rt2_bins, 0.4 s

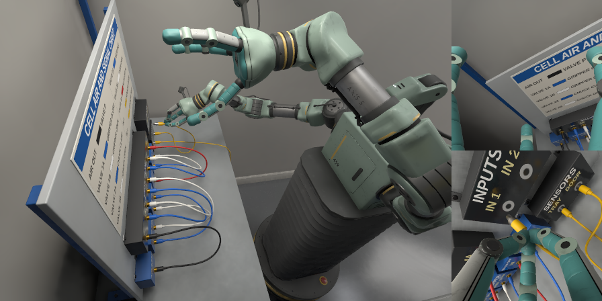R 708 -383 1070, 83 0 -56, -56 0 -83, 0, tips 0 -2 147, 5 6 148, -5 5 149. L 655 40 1535, 98 0 -17, 0 -100 0, 142, tips 0 82 147, 71 -41 147, -71 -41 147. Base. Camera 675 392 1732, -20 -64 -74, -97 21 8

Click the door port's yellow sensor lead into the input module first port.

0 128 128 128 128 128 128 136 128 128 128 128 128 128 128 128 128 128 128 128 128 128 128 0 128 128 128 128 128 128 128 128 128 128 128 128
